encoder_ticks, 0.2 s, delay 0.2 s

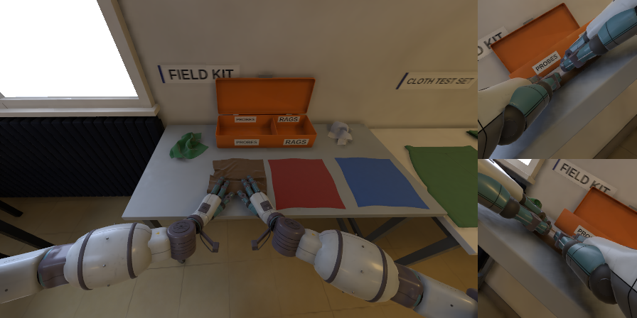R joints 42 47 -62 124 -16 -53 67, 573 -65 771, 39 13 -91, 87 28 41, 35, tips 72 128 91, 38 178 119, 6 189 126. L joints 57 53 -81 124 -21 -56 83, 568 91 766, 39 -12 -91, -87 26 -41, 36, tips 73 -128 92, 37 -177 119, 6 -190 125. Torso joints 483. Base. Head 0 45. Camera 195 0 1449, 71 0 -71, 0 -100 0
2523,2578,1339,3455,1863,1443,2814,35,72,128,91,38,178,119,6,189,126,2692,2651,1126,3462,1815,1416,2998,36,73,-128,92,37,-177,119,6,-190,125,483,0,0,2048,2049,2561

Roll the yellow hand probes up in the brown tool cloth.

2532,2573,1341,3444,1875,1448,2807,34,72,129,92,38,177,119,6,189,126,2699,2646,1130,3448,1829,1425,2991,34,72,-128,92,37,-175,122,6,-190,125,483,0,0,2048,2049,2560
